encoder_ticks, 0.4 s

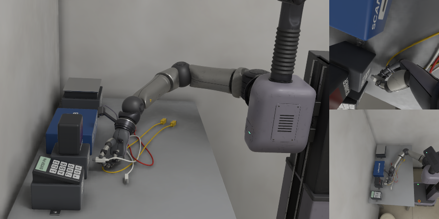R joints 87 39 83 98 95 33 -3, 560 66 41, 49 87 -7, -12 0 -99, 5, tips 12 29 105, 19 46 106, 5 48 105, -9 36 47. Torso joints 698. Base. Camera 495 1254 649, -8 -93 -35, -100 6 6
3037,2495,2994,3167,3128,2419,2011,5,12,29,105,19,46,106,5,48,105,-9,36,47,698,0,0,2048

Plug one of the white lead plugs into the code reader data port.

3040,2481,2995,3146,3138,2433,2010,0,16,44,99,17,36,102,5,43,102,-9,36,47,698,0,0,2048
